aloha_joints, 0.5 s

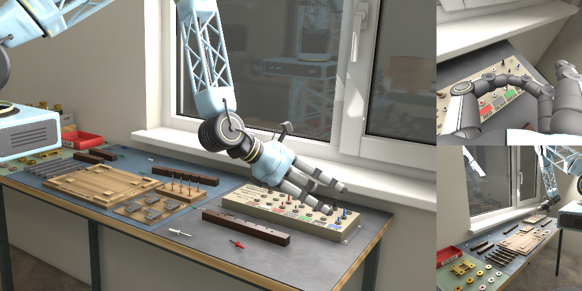R joints 27 53 -29 123 -21 -55 116, 555 -562 112, 65 -54 -53, -61 -79 5, 0, tips 0 -13 158, 30 99 175, 0 5 160, -30 95 176. Torso joints 513. Camera -449 -945 509, 80 53 -27, 55 -83 2
[0.479, 0.924, -0.507, 2.139, -0.362, -0.966, 2.016, 0.00, 0.000, -0.013, 0.158, 0.030, 0.099, 0.175, 0.000, 0.005, 0.160, -0.030, 0.095, 0.176, 0.513]

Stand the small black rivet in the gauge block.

[0.509, 1.046, -0.474, 1.985, -0.170, -0.959, 2.052, 0.00, 0.000, -0.008, 0.154, 0.030, 0.099, 0.175, 0.000, 0.000, 0.158, -0.030, 0.094, 0.177, 0.513]
